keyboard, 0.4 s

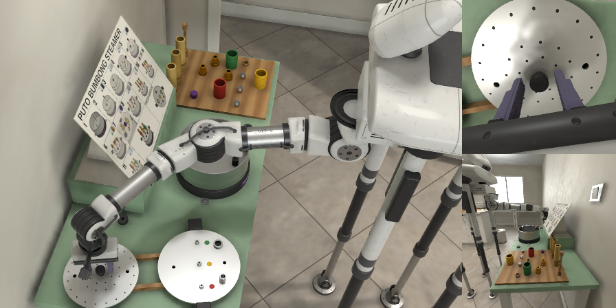R -278 1434 763, 0 100 0, -99 0 -12, 45. Base. Camera 1481, 4 77 63, 100 -5 0

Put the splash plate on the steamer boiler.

> f2 x40
